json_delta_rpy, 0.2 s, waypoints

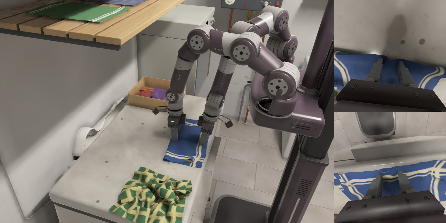R 309 104 16, 14 0 -99, -8 100 -1, 42. L 438 115 15, -7 -1 -100, 8 -100 0, 42. Base. Camera 149 1104 812, 27 -79 -54, -94 -33 2

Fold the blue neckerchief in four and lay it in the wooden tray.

{"right": {"position": {"x": -0.4, "y": -1.3, "z": -2.7}, "grip": 0.38}, "left": {"position": {"x": -0.9, "y": 0.7, "z": -3.9}, "rotation": {"roll": 0.0, "pitch": 0.1, "yaw": 0.0}, "grip": 0.38}, "base": {"forward": -0.1, "left": 0.0, "turn_left": 0.0}}
